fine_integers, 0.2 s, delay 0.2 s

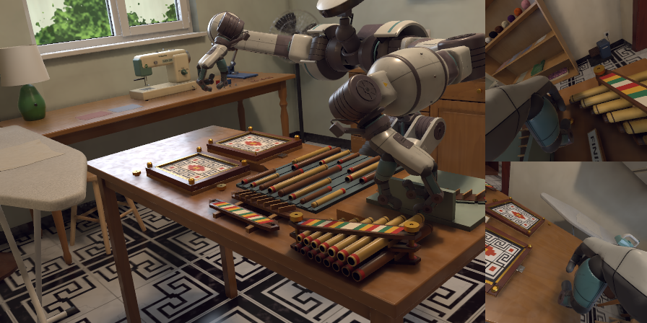R 663 -216 977, 1 0 -100, 100 0 1, 10, tips 24 37 133, 26 80 135, 9 54 93. L 800 760 836, 1 0 -100, 38 -92 0, 10, tips 24 -37 133, 26 -80 136, 8 -54 93. Base. Camera 1543 1336 1265, -50 -81 -31, -82 56 -10
66270,-21552,97685,22133,22232,101,1003,2401,3655,13310,2638,7961,13500,863,5434,9258,79999,76001,83640,30806,6096,122,998,2355,-3672,13273,2628,-7984,13565,837,-5436,9292,0,0,0

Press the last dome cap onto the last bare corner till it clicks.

66267,-21547,97679,22136,22235,98,1000,2399,3600,13296,2682,8001,13513,862,5481,9285,79982,76003,80339,30811,6097,162,958,2342,-3590,13236,2623,-7989,13569,838,-5457,9245,4,1,0
